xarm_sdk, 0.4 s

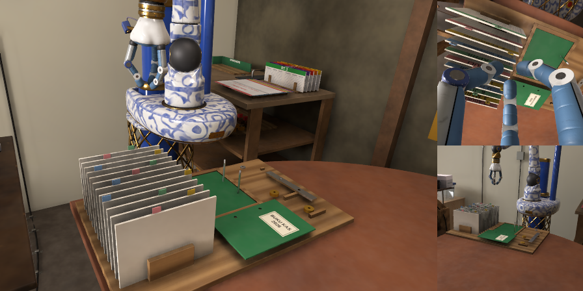R 309 -226 346, -5 -5 -100, 18 98 -6, 19, tips 0 -18 147, 15 9 146, -15 9 146. Base. Camera 1071 -516 524, -77 51 -39, 53 84 6
arm.set_servo_cartesian([308.6, -226.4, 346.0, -176.5, -2.5, 169.3])
arm.set_gripper_position(116)
arm.move_thumb(0.0, -18.0, 146.6)
arm.move_index(15.4, 8.9, 146.5)
arm.move_middle(-15.1, 8.7, 146.1)
base.move(0.0, 0.0, 0.0)

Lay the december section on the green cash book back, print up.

arm.set_servo_cartesian([397.8, -289.8, 325.3, -170.7, -0.4, 139.3])
arm.set_gripper_position(121)
arm.move_thumb(0.0, -18.2, 146.6)
arm.move_index(15.4, 8.8, 146.2)
arm.move_middle(-15.4, 8.8, 146.2)
base.move(-0.1, 0.1, 0.0)
